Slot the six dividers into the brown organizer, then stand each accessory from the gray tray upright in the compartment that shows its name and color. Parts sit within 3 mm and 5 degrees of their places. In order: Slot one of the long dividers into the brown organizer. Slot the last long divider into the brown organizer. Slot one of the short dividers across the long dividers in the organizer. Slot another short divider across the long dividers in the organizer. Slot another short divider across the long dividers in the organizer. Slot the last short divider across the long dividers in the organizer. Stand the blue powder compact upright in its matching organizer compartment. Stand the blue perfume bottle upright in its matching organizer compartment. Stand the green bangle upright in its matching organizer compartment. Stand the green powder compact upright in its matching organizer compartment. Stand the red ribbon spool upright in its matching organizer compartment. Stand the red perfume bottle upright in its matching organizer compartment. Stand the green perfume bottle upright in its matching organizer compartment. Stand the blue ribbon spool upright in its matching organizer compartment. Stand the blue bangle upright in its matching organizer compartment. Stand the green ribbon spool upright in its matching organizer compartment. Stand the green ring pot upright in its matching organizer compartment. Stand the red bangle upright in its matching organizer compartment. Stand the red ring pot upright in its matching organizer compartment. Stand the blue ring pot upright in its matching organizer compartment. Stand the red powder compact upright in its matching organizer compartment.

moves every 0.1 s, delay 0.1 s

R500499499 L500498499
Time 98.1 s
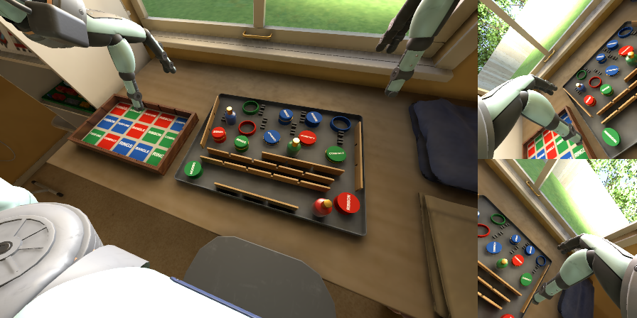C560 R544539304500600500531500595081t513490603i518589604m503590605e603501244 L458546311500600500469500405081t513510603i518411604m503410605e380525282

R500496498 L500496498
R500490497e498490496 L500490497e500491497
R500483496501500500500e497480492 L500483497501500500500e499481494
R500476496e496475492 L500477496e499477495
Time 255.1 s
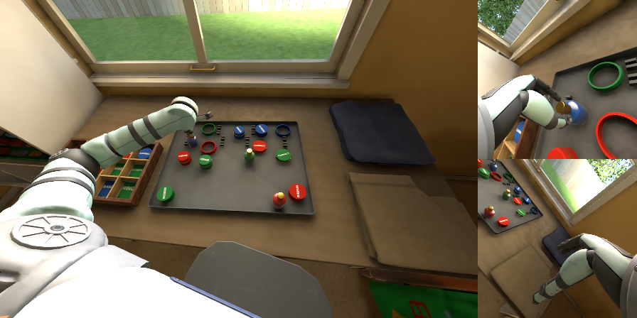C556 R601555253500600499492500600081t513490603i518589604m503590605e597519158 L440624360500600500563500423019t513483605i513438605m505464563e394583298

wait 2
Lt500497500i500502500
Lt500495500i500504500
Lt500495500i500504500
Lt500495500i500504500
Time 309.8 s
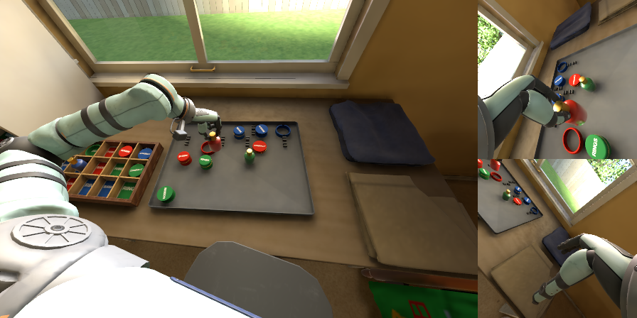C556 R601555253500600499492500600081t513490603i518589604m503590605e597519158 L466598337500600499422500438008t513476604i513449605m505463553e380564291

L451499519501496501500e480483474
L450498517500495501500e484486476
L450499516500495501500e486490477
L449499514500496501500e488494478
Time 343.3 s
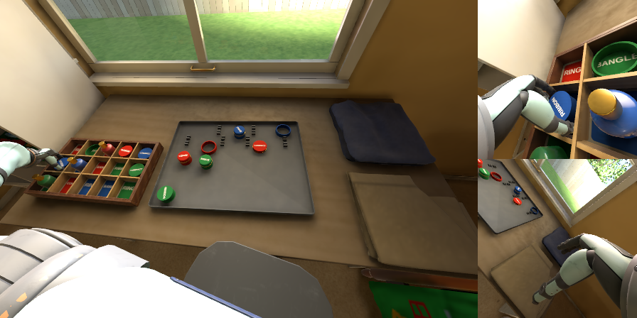C556 R601555253500600499492501600081t513490603i518589604m503590605e597519158 L314632334500600500563500422041t512497605i513424606m505463558e367570256

hold
hold
hold
hold
L502497499
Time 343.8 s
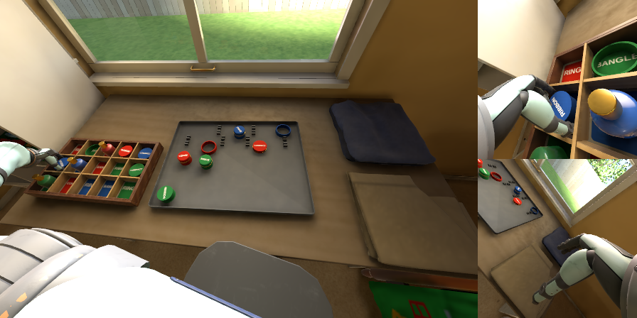C556 R601555253500600499492501600081t513490603i518589604m503590605e597519158 L314632334500600500563500422041t513497605i513424606m505463562e367570256

hold
hold
hold
L501484499
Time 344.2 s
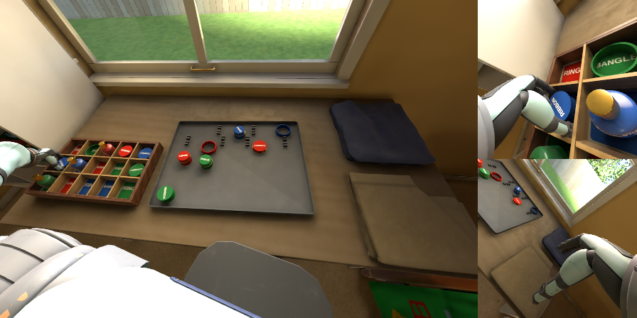C556 R601555253500600499492501600081t513490603i518589604m503590605e597519158 L314632334500600500563500422041t513497605i513424606m505463562e367569256

L501468499t500504500i500496500e494476496
L502457500t500508500i500492500
L506453503500501500500t500507500
L521465514500504500500
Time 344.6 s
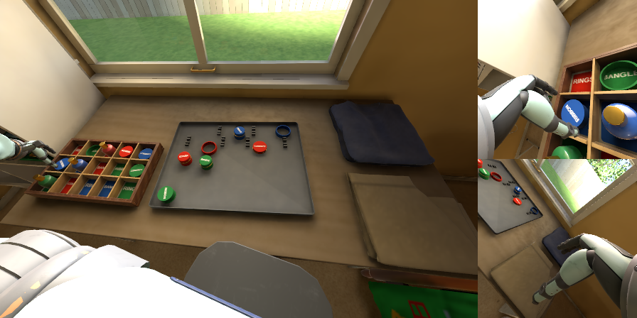C556 R601556253500600499492501600081t513490603i518589604m503590605e598519159 L315616335500600500562501422052t513504605i512417606m505463562e365558254

L536480525500506500500
L543490530500508500500
L545494530500509500500
L546495529500509500500
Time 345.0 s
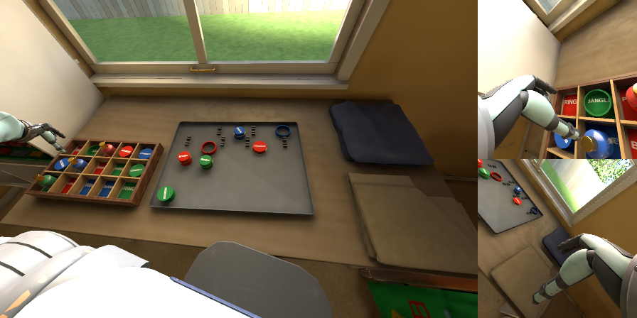C556 R601556253500600499492501600081t513490603i518589604m503590605e597519158 L330611346499600500555501416053t512505605i513416605m505463562e365554256

L547496527500509499500
L548497525500510499500
L548498524500510499500
L549498523500510499500e507493521
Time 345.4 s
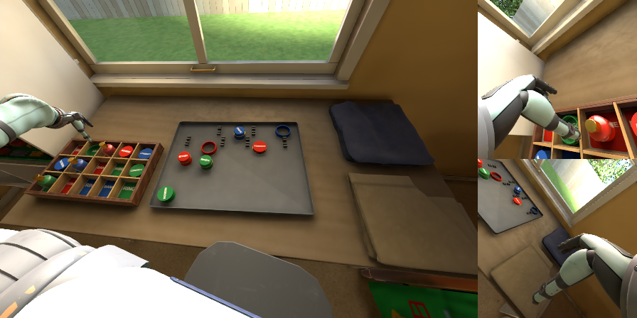C556 R601556253500600499492501600081t513490603i518589604m503590605e597519158 L351611358499600500542500409053t512505605i513416605m505463562e367551264

L549497522501511500500e507495520
L550497521501511500500
L551497519500511499500
L551498518500511499500
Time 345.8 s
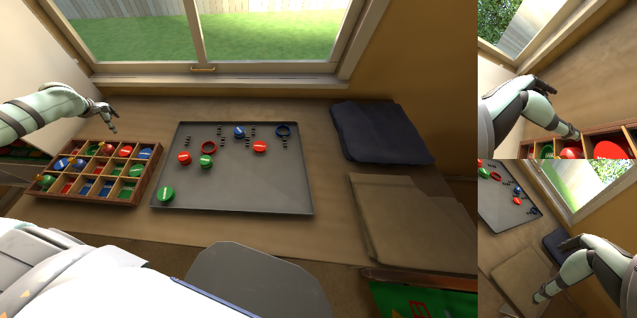C556 R601555253500600499492501600081t513490603i518589604m503590605e597519158 L375610369499600500525500403053t512505605i513416605m505463562e370550275

L551498517500512499500
L552498516500512499500
L552498515501512499500
L553498513501512499500
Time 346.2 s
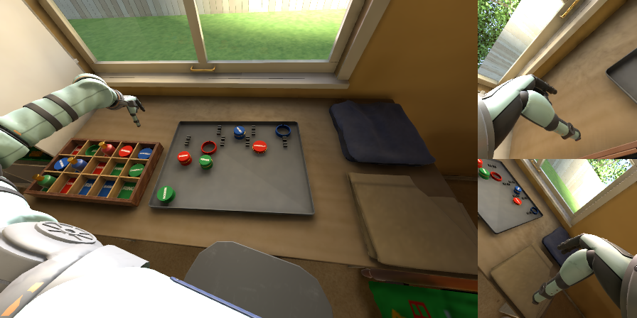C556 R601555253500600499492501600081t513490603i518589604m503590605e597519158 L395610376500600500510500401053t512505605i513416605m505463562e374558281

L553498511500512500500
L553498510500512500500
L553498510501512499500
L553498508501512499500
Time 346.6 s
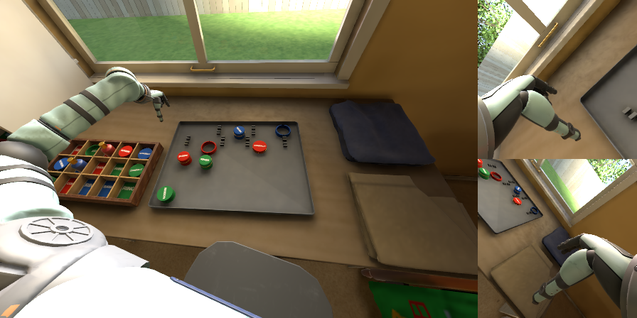C556 R601555253500600499492501600081t513490603i518589604m503590605e597519158 L418610381499600500492500400053t512505605i513416605m505463562e381566291

L554498506500512500500
L554499505500512500500
L554498504500511499500
L553498502500511499500
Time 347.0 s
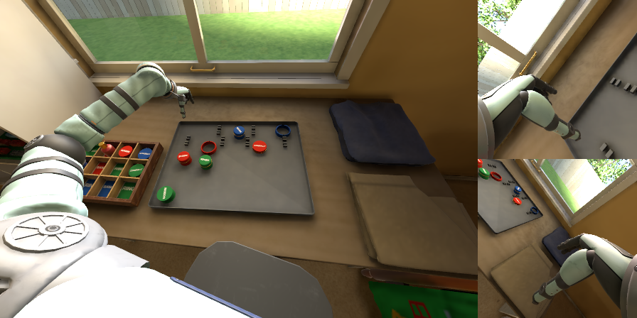C556 R601555253500600499492501600081t513490603i518589604m503590605e597519158 L445610385500600500472500404053t512505605i513416605m505463562e394573303

L553498501500512499500
L554498500500512500500
L554498498501511500500
L554499497501511499500
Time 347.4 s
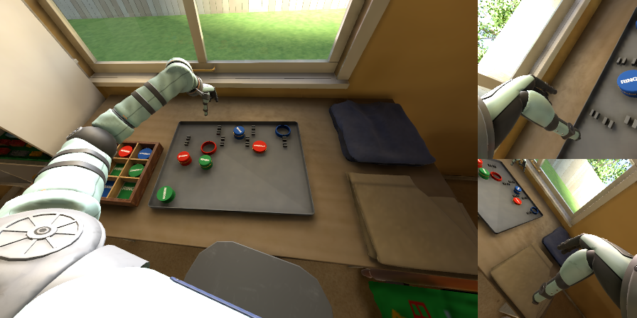C556 R601555253500600499492501600081t513490603i518589604m503590605e597519158 L469610385499600500456500410053t512505605i513416605m505463562e408577311

L553499496500511499500
L553498494500511500500
L553498493500510500500
L553498492500510499500
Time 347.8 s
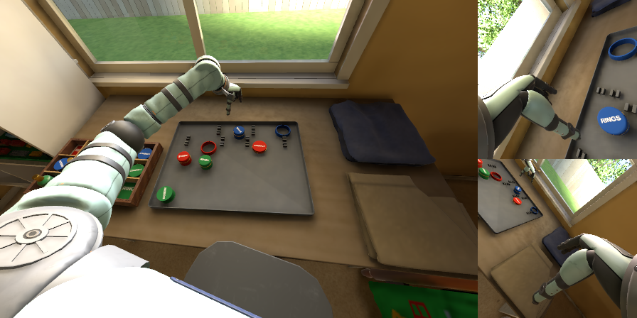C556 R601555253500600499492501600081t513490603i518589604m503590605e596519158 L492610384499600500442499419053t512505605i513416605m505463562e424578317

L553499490501510499500
L553500489501509499500
L551502488500509500500
L550505486500509500500
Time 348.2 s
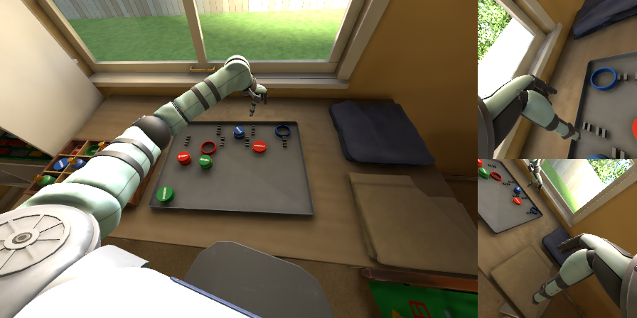C556 R601555253500600499492501600081t513490603i518589604m503590605e596519158 L516611379500600500430499428053t512505605i513416605m505463562e441577319

L549510485500508499500
L542518487501506499500
L533524488501505500500
L520527492
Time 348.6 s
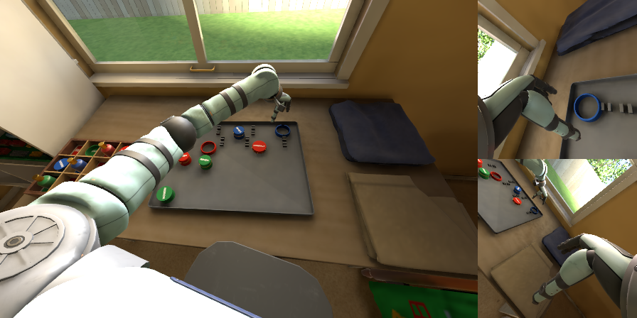C556 R601555253500600499492500600081t513490603i518589604m503590605e596519158 L535619374499600500423499436053t512505605i513416605m505463562e457579317

L507525496500501499500
L500515498
hold
L498499500
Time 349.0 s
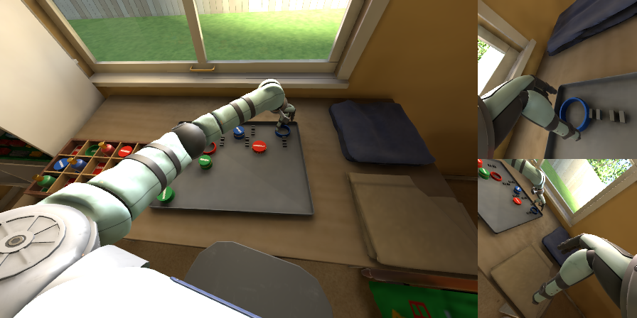C556 R601555253500600499492500600081t513490603i518589604m503590605e596519157 L537627373500600500423500437053t512505605i513416605m505463562e460581315

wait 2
L499498499
hold
L498498499
L497498499
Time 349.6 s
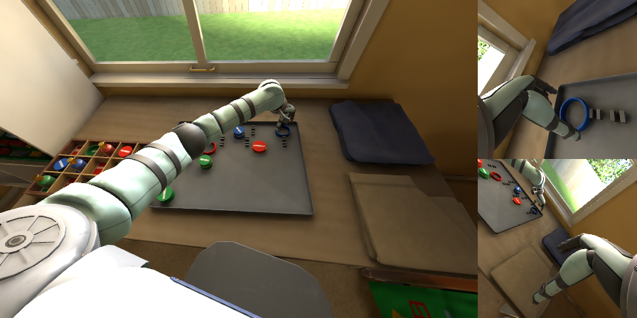C556 R601555253500600500492500600081t513490603i518589604m503590605e596519158 L537627373500600500423500437053t512505605i513416605m505463562e460581315

hold
hold
hold
L499506500
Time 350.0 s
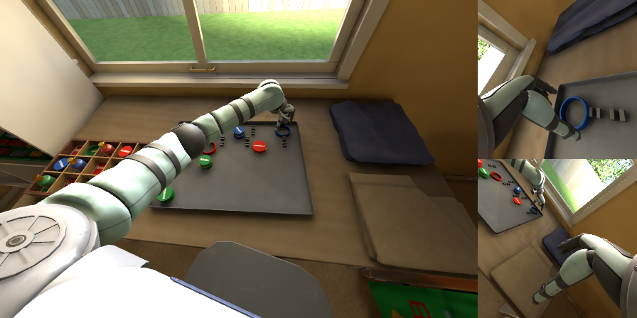C556 R601555253500600500492500600081t513490603i518589604m503590605e596519158 L537627373500600500423500437053t512505605i513416605m505463562e459582315

L500512501
L500514500
L499514499
L498512499
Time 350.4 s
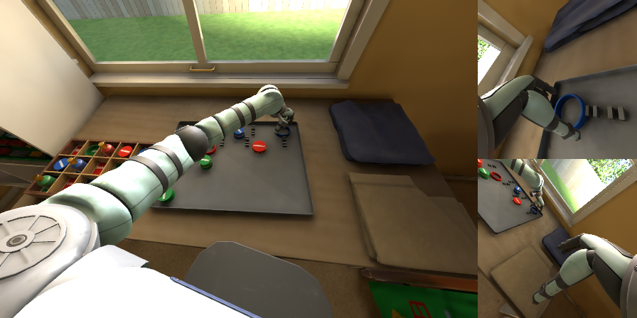C556 R601555253500600500492500600081t513490603i518589604m503590605e596519158 L537633374500600500423500437053t512505605i513416605m505463562e461583314

L498508499
L498505499
hold
L499499499
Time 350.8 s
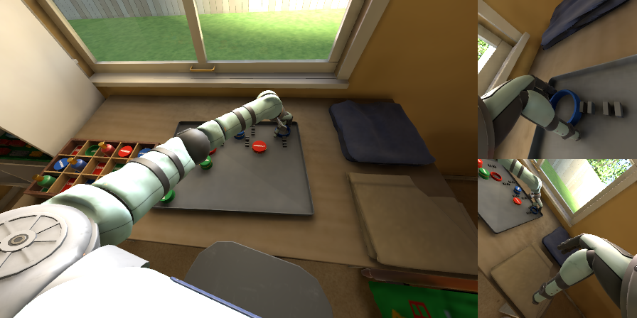C556 R601555253500600500492500600081t513490603i518589604m503590605e596519158 L537636374500600500423500437053t512505605i513416605m505463562e462584313

Lt500497500i500501500
Lt500495500i500503500
Li500503500
Lt500496500i500503500
Lt500496500i500504500
Lt500496500
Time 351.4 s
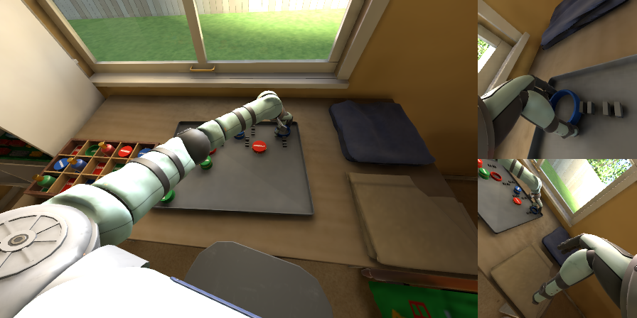C556 R601555253500600500492500600081t513490603i518589604m503590605e596519158 L537636374500600500423500437045t513500605i513421606m505463562e462584313

Lt500496500i500503500
Lt500499500i500499500
Lt500496500i500504500
L499498499t500492501i500509501m500500497
Lt500490501i500511501
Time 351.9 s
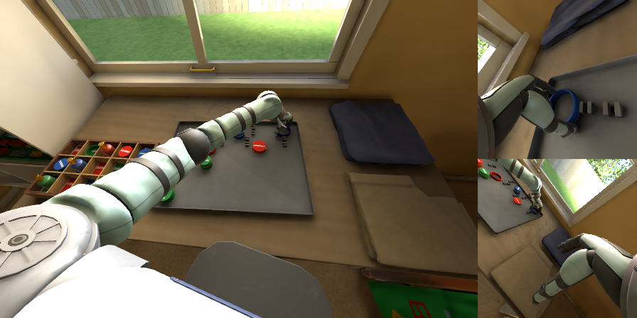C556 R601555253500600500492500600081t513490603i518589604m503590605e596519158 L537636374500600500423500437042t513497605i513423606m505463562e462584313

L499496499
L499492499t501489500i501510500m500500497
L499481499
L497470499m500500497
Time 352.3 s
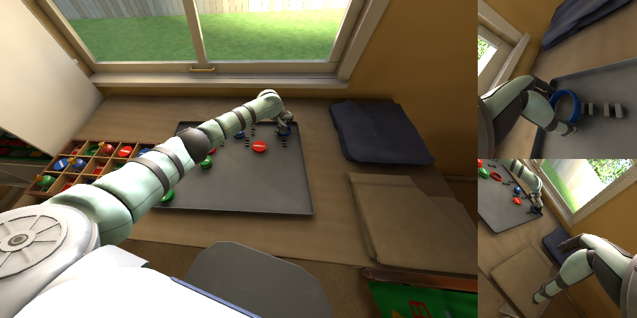C556 R601555253500600499492500600081t513490603i518589604m503590605e596519158 L537633374500600500423500437040t513496605i513424606m505463557e461583314

L488464495
L477465491t500490500m500500498
L463475486
L452487482m500500498
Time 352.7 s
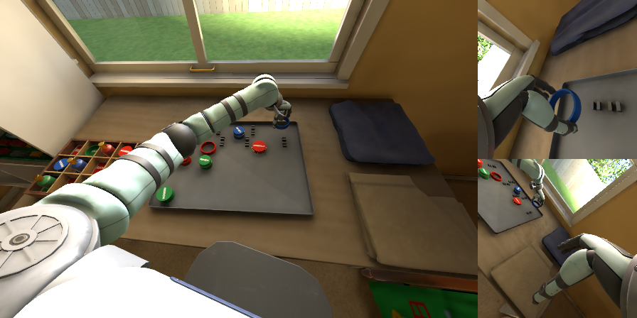C556 R601556253500600500492500600081t513490603i518589604m503590605e596519158 L528620370500600500423500436040t513496605i513424606m505463555e447583317

L448494480
L447497479
L447498479
L447499479
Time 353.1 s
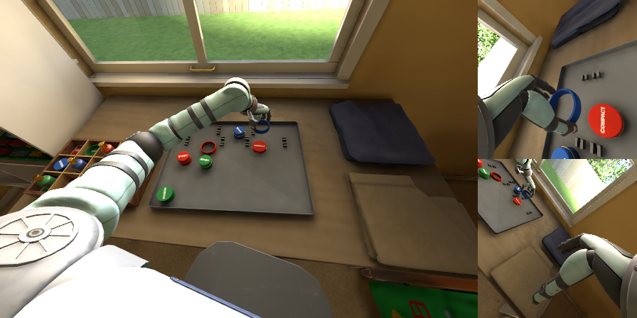C556 R601555253500600500492500600081t513490603i518589604m503590605e596520158 L506618361501600501423501436040t513496605i513424606m505463554e423587313

L447499479
L447499480
L447500480
L447500480
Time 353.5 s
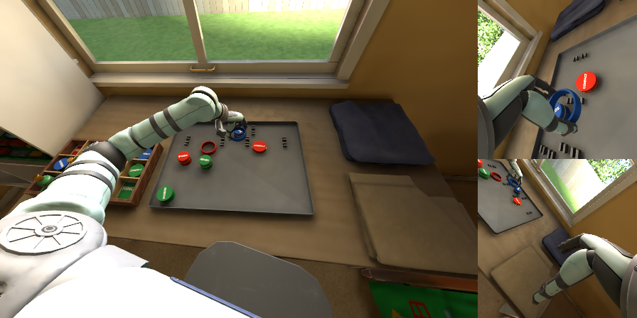C556 R601555253500600500492500600081t513490603i518589604m503590605e597519158 L483618353501600501423501436040t513496605i513424606m505463554e401584303

L447500479
L447499479
L447499480
L447500480
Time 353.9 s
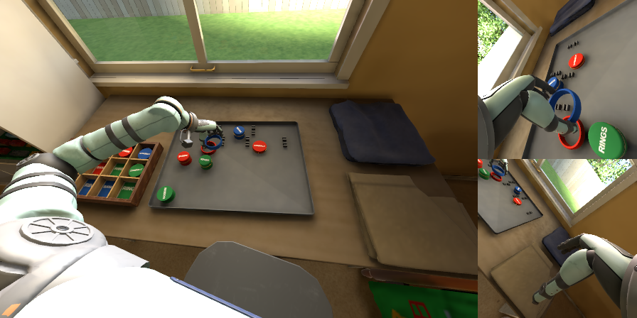C556 R601555253500600500492500600081t513490603i518589604m503590605e597519158 L461618344501600500423501436040t513496605i513424606m505463554e381575288

L447500479
L447499479
L448499480e478458462
L448499480e483474460
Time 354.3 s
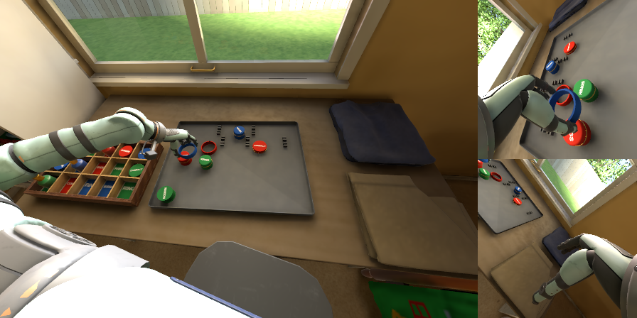C556 R601555253500600499492500600081t513490603i518589604m503590605e597519158 L438618335501600500423501437040t513496605i513424606m505463554e369557271

L448499480e485495454
L447499480
L446499480
L446499480
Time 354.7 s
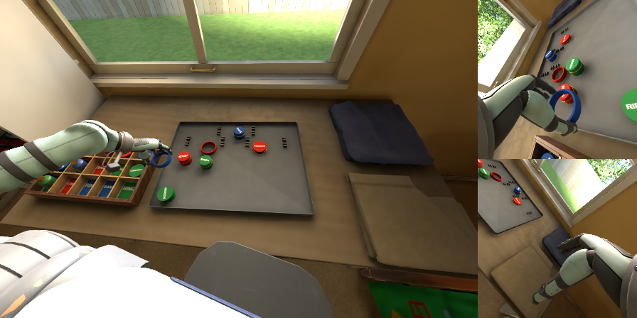C556 R601556253500600499492500600081t513490603i518589604m503590605e597520159 L416618327501600500423501437040t513496605i513424606m505463554e364559250

L446499479
L446499479
L447500479
L447501480500500501500
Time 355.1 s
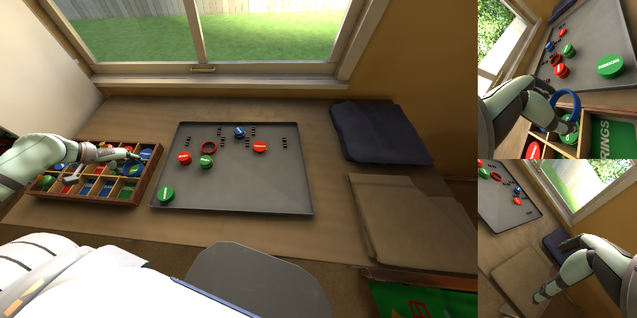C556 R601556253500600499492500600081t513490603i518589604m503590605e597519159 L393619318501600500423501437040t513496605i513424606m505463554e365563234

L449503481
L453505482
L463508485
L473509489
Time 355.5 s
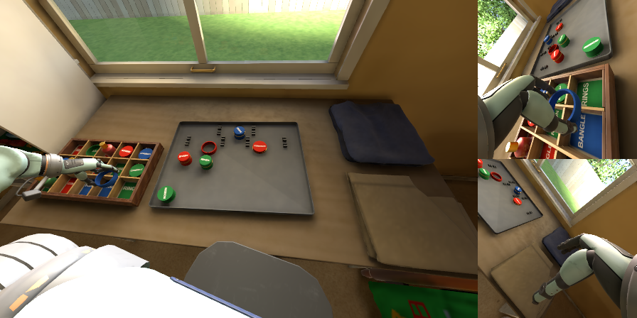C556 R601556253500600500492500600081t513490603i518589604m503590605e597520159 L374621311501600500422501437040t513496605i513424606m505463554e366566228

L485506494
L495501497
hold
hold
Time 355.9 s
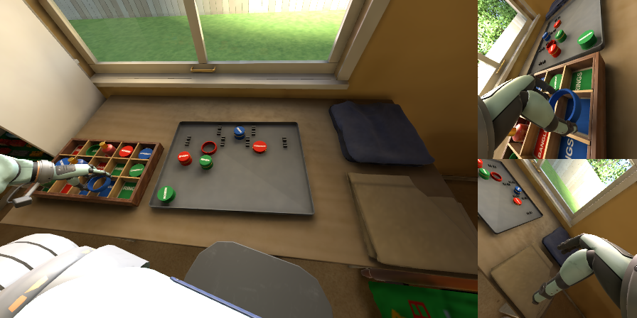C556 R601556253500600500492500600081t513490603i518589604m503590605e597519159 L370623309500600500422500437040t513496605i513424606m505463554e366567227

hold
hold
L501499500
L501499501
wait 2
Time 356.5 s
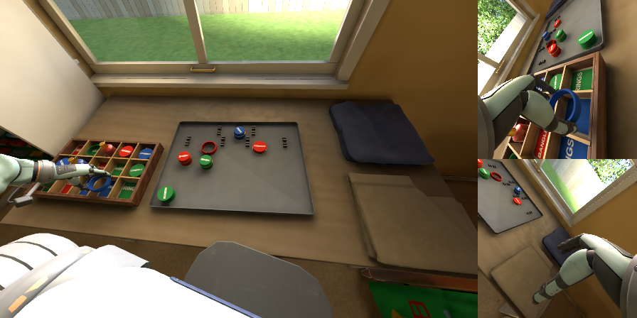C556 R601556253500600500492500600081t513490603i518589604m503590605e597519159 L370623309500600500422500437040t513496605i513424606m505463554e366567227

hold
L500502499
L499507498
L499511498
L500514499
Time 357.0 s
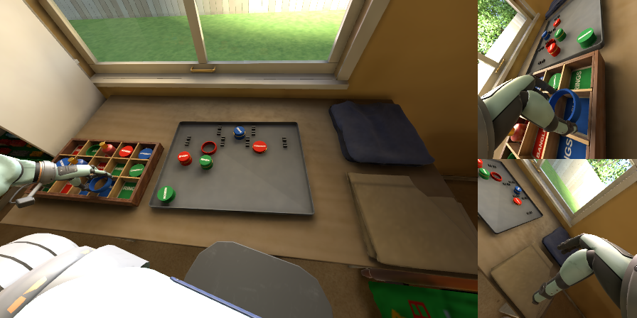C556 R601556253500600500492500600081t513490603i518589604m503590605e597519159 L370626309500600500423500437040t513496605i513424606m505463554e367569227

L500514500
L500513500
L500509500
L500506499
